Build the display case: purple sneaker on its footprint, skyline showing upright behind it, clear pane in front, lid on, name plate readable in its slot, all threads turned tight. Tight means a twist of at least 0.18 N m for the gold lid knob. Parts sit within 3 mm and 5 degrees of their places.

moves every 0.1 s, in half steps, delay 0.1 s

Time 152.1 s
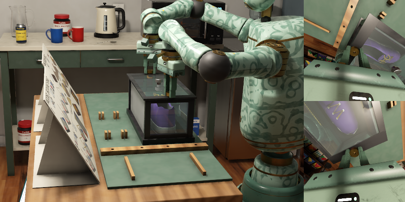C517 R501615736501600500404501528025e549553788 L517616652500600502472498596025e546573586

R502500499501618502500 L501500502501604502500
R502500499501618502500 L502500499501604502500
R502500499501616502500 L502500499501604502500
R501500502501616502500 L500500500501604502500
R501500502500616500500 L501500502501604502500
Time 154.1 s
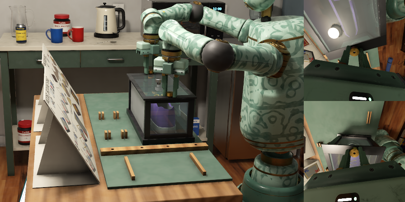C517 R501615736500600500590500545025e548558790 L517616653500600502594501466025e548566586

hold
hold
hold
R501498497500510500500 L501500497500512500500
R501498497500520500500 L500500496500524500500
R501498497500518500500 L500500496500522500500
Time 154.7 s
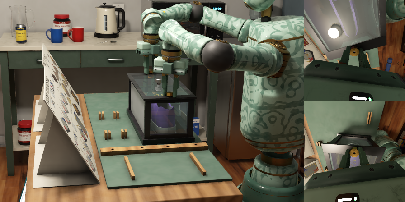C517 R501615736500600500589500545025e548558790 L517616653500600502593501464025e548566586

hold
hold
R501498497500522500500
R501498497500540500500
R501498497500532500500
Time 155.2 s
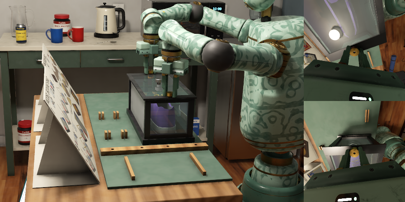C517 R501615736501600500596500528025e548558790 L517616653500600502591501459025e548566586

R501498497500514500500
hold
hold
L501500497500500500500
hold
hold
hold
L502500499
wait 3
R502498496500502500519 L502500499500500500519
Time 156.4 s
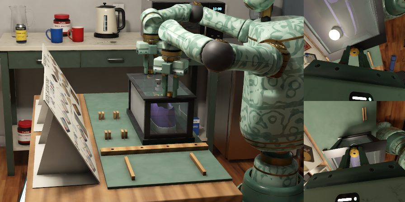C517 R501615736501600500597500522025e548558790 L517616653500600502591501459025e548566586

hold
hold
L500498500
R501492502 L500490500
R501466502 L502464499
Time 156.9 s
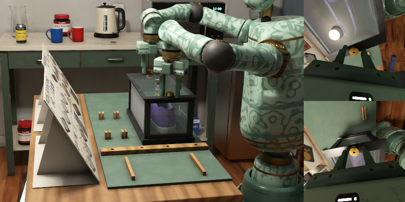C517 R501615736501600500598499522044e548558790 L517616653500600502591501459044e548566586

R500438504 L501438494500502500500
R498428515 L504430483
R492434533 L508434467
R487438559 L512440443
R485442575 L517442428
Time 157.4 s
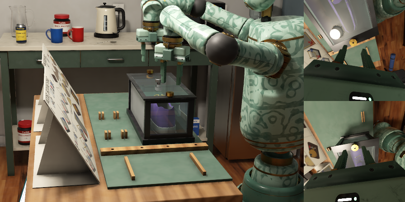C517 R500601739501600499598500522044e551551790 L518602649500600502591501458044e551560585

R489444566 L515446437
R492452545 L510454456
R495472522 L505474478
L503490493
R501500502
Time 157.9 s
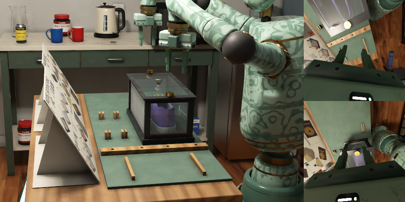C517 R497588753500600499598500522044e555544794 L521590635500600502591501458044e561558579

hold
hold
hold
hold
hold
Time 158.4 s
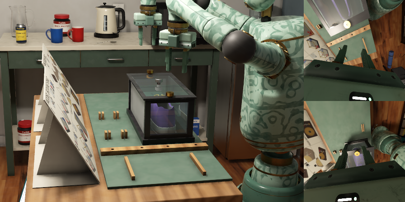C517 R497588753500600499598500522044e555544794 L521590635500600502591501458044e561558579

hold
hold
hold
hold
hold
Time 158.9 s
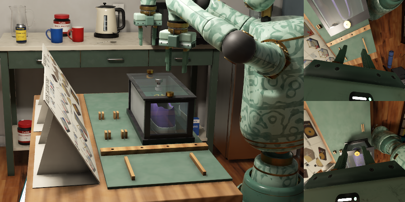C517 R497588753500600499598500522044e555544794 L521590635500600502591501458044e561558579

done
